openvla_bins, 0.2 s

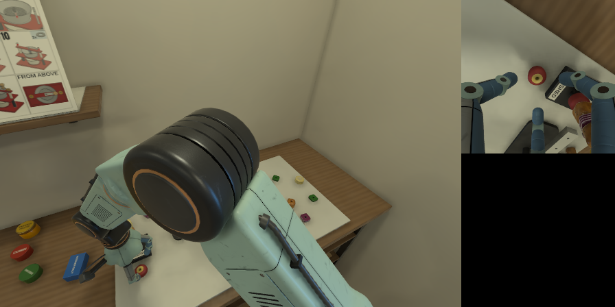R -282 323 580, -3 77 64, -44 -59 68, 64, tips 0 -40 147, 35 20 147, -34 20 147. Base. Camera 695, 0 -79 -61

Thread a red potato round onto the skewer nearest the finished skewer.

128 133 132 128 128 128 112 128 131 128 126 127 128 130 127 128 128 128 128
